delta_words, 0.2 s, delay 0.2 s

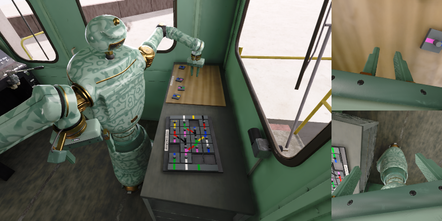R -247 412 250, 0 100 1, -96 1 -28, 110. L 183 598 998, 1 100 0, -89 1 46, 30. Base. Camera 662, -3 69 72, 100 5 0

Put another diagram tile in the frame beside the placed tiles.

R right 0 L right 0 tipaway 0 B502468510
